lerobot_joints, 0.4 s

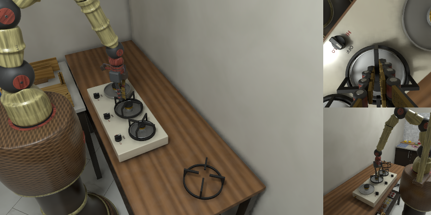R joints -28 9 46 105 1 21 61, 412 201 155, -1 0 -100, 56 83 0, 7. Torso joints 410. Base. Camera 339 -890 1008, 20 73 -66, 96 -27 -1
{"j1.pos": -27.5, "j2.pos": 9.1, "j3.pos": 45.6, "j4.pos": 104.5, "j5.pos": 0.6, "j6.pos": 20.8, "j7.pos": 60.9, "grip.pos": 6, "t1.pos": 409.7, "forward.pos": 0.0, "left.pos": 0.0, "turn_left.pos": 0.0}

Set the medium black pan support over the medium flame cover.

{"j1.pos": -27.6, "j2.pos": 9.9, "j3.pos": 46.2, "j4.pos": 104.1, "j5.pos": 0.0, "j6.pos": 19.8, "j7.pos": 61.5, "grip.pos": 0, "t1.pos": 409.8, "forward.pos": -0.1, "left.pos": 0.0, "turn_left.pos": 0.0}
